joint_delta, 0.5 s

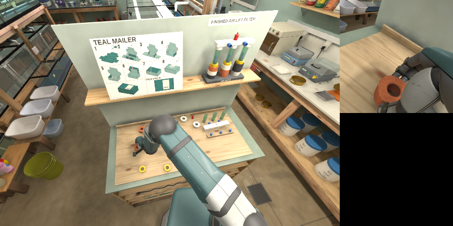R joints -55 67 98 -30 26, 385 512 926, -11 30 -95, 82 56 9, 47, tips 16 15 125, 21 77 125, 3 77 125. Torso joints 860. Base. Head 14 49. Camera 16 192 1808, 63 15 -76, 23 -97 0

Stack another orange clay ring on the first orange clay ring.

R541321618559500486t502531493i500480496m501487497 B500500500
